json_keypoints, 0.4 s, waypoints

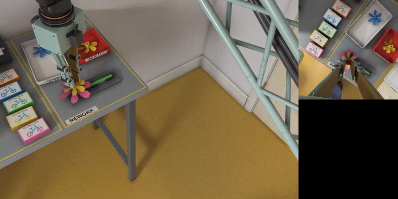R 850 137 87, 0 0 -100, 44 -90 0, 20. Camera 164 361 871, 48 -38 -79, -58 -81 3
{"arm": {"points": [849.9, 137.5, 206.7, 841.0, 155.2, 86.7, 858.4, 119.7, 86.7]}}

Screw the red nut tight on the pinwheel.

{"arm": {"points": [849.9, 137.5, 206.7, 836.5, 161.3, 86.7, 862.9, 113.6, 86.7]}}
